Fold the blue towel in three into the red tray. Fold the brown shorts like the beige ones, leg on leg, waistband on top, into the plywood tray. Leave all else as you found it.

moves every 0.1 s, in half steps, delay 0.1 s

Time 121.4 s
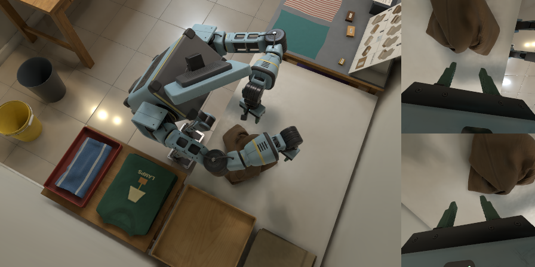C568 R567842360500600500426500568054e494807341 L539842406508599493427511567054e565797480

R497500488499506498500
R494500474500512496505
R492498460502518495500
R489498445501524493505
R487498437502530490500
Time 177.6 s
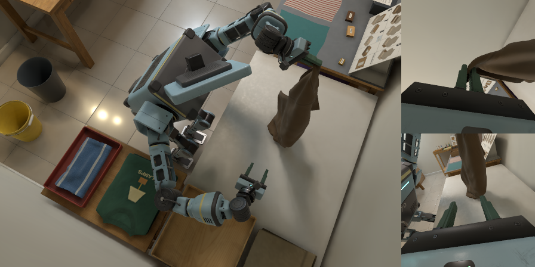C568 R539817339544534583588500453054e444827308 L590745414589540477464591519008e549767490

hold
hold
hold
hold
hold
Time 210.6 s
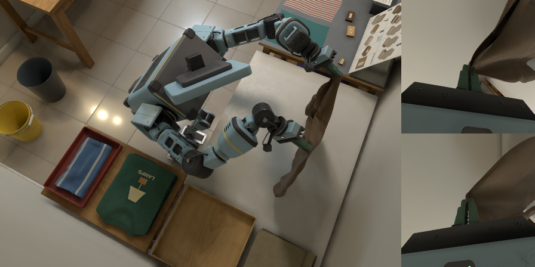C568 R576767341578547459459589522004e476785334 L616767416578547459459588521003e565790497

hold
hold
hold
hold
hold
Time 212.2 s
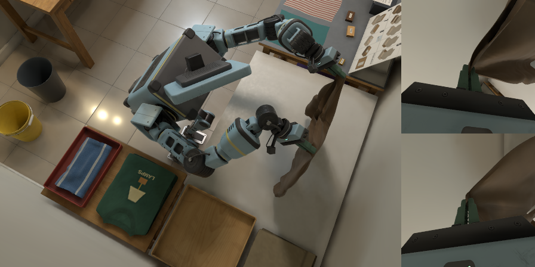C568 R582768337579545458460589521004e479785336 L622768413578546458460589521003e566791494

R561518461497500493500 L566518470497498493500
R558524463497500493500 L562522472497500493500
R546528471497500493500 L551528477497500493500
R532532480497500493500 L535532485497500493500
R517538490 L518538491
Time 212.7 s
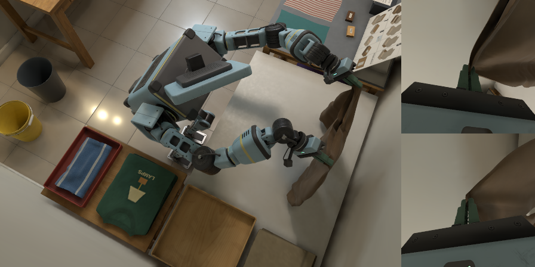C568 R597775328581539457465592518004e486791338 L638775406581540457465592519003e567796488

R505546496500500500500 L506546499500500500500
R500558500503500505500 L501558502503500505500
R496568502503500507500e495522480 L496568502503500507500
R496576502504500509500e492526479 L496574502504500509500
R495574503504500509500e494524483 L495574503504500509500
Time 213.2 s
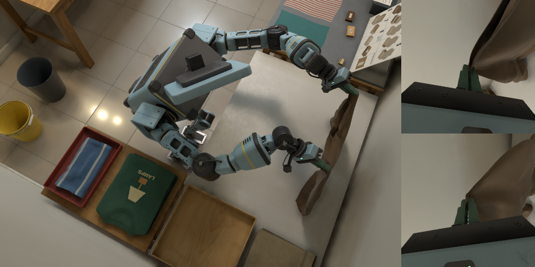C568 R597792328580543458462590520004e484799333 L638792406580544458461590520003e570804492

R494572505505500511500 L493570503505500511500
R487564506506500513500 L490564507506500513500
R480558510506500513500 L481558511506500513500
R473556513506500513500 L472558516509500514500
R464556517507500514500 L465558519509500514500
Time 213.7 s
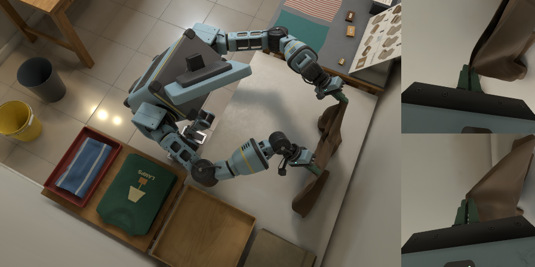C568 R593810330574554461452584525004e482805329 L634810408574555461452584525003e572811497

R459554522509500514500 L459554520507500514500
R454552524509500514500 L454554524507500514500
R450552526507500514500 L452552525507500514500
R449552527507500514500e478506482 L450552526507500514500
R448552525507500514500 L449550527507500514500
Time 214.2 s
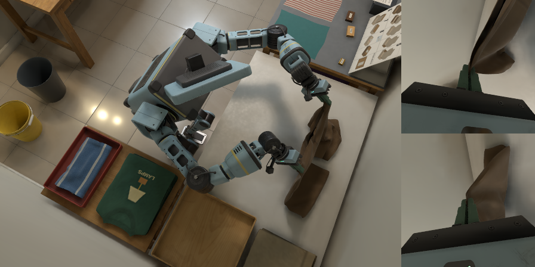C568 R580825337567566465442575530003e476809323 L621825415566566465442575531003e573817505

R449550527507500514500 L449550527507500514500
R450550526507500514500 L450550526509500514500
R454548524506500513500 L453550527509500514500
R456550524507500510500 L454550524506500513500
R456548524507500510500 L456548524505500511500
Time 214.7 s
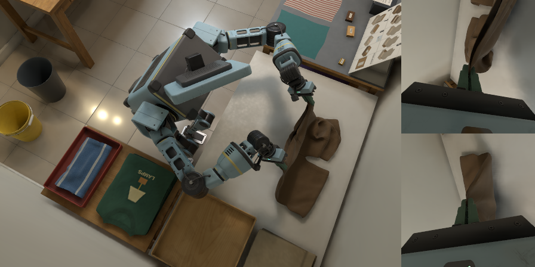C568 R566839344559575469434566535003e471814319 L607839422558575469433566535003e572822512

R453548523505500511500 L456548524505500511500
R453548523505500511500 L456546524505500511500
R454548524505500511500e488508493 L454548524505500511500
R454546524505500511500 L454546524507500510500
R454542524505500511500 L454546524507500510500
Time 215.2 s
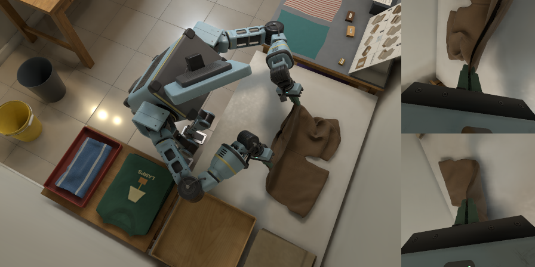C568 R554852351551582473428558538003e467818316 L595852429551582473428557538003e571827518

R452544525505500511500 L452544525505500511500
R450544526505500511500 L450546526505500511500
R450544524505500511500 L452542525504500509500e494510520
R452542525505500511500 L451542523505500511500e495508518
R450542526504500509500 L450540524505500511500
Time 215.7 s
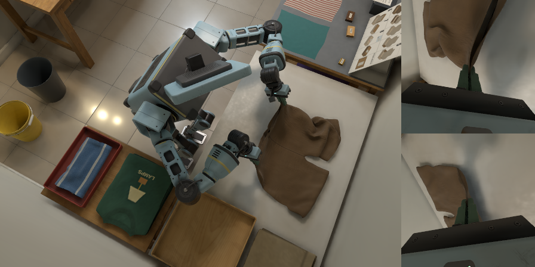C568 R540864358543587477423549540003e464823315 L581864436543587477423549541003e570831523

R450540526504500509500 L450540526504500509500
R449538527506500508500 L450540529504500509500
R449538527506500508500 L450538529506500508500
R447538528504500509500 L447538528506500508500
R449534527504500509500e495510498 L448536525504500509500
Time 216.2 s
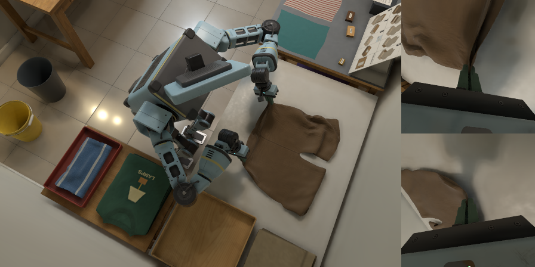C568 R526875366537591481419541542003e461828313 L567875443536591481419541543003e568836527

R450532526504500509500e495508498 L450534526504500509500
R454528524504500509500 L454528524504500509500
R464524517503500507500 L465522519503500507500
R475516512503500505500 L476516514
R488506508 L487508506
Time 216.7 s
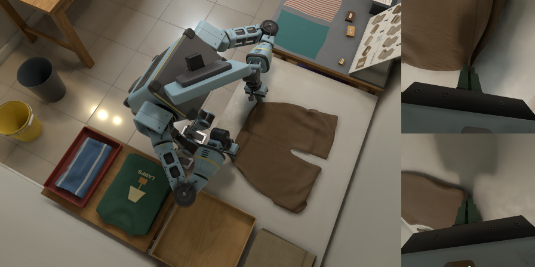C568 R515882371531594484417535544003e460831313 L556882449531594484417535544003e567839529

R497502504 L496502502501500502500
hold
R500500500
hold
R500500500500500500530 L500500500500500500530
